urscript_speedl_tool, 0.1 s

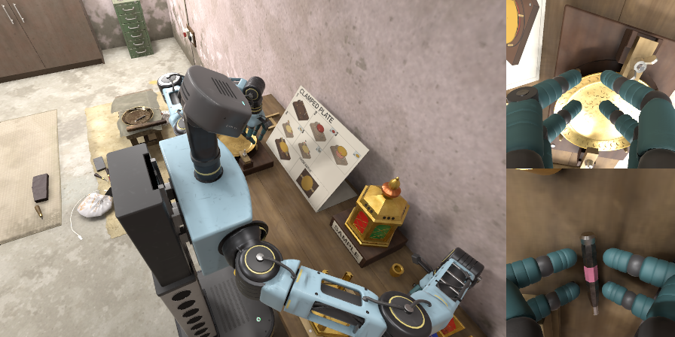R 514 903 295, 0 100 0, 86 0 52, 21, tips 18 -19 109, 19 18 109, -19 19 109, -19 -18 109. L 3 766 868, 0 100 0, -77 0 -64, 18, tips 18 17 131, 19 -17 131, -19 -17 131, -19 17 131. Base. Camera 896, 0 74 67, 100 0 0

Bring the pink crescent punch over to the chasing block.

speedl(in_tool([0.000, 0.000, 0.000, 0.00, 0.00, 0.00]), a=5) # right
rq_move(229) # right
set_thumb([0.000, 0.000, 0.000]) # right
set_index([0.000, 0.000, 0.000]) # right
set_middle([0.000, 0.000, 0.000]) # right
set_ring([0.000, 0.000, 0.000]) # right
speedl(in_tool([0.000, 0.000, 0.000, 0.00, 0.00, 0.00]), a=5) # left
rq_move(215) # left
set_thumb([0.000, 0.000, 0.000]) # left
set_index([0.000, 0.000, 0.000]) # left
set_middle([0.000, 0.000, 0.000]) # left
set_ring([0.000, 0.000, 0.000]) # left
set_base([0.000, 0.000, 0.00])
